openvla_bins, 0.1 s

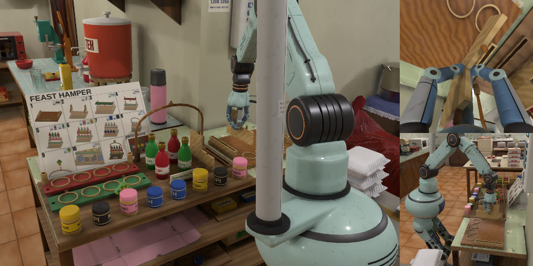R 151 -26 1387, -3 93 37, -85 17 -50, 2, tips 0 -12 146, 6 6 143, -4 6 145. Base. Camera 634, 3 -92 -40

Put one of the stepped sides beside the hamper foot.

143 122 139 126 128 128 45 128 128 128 128 128 128 128 128 128 128 128 128
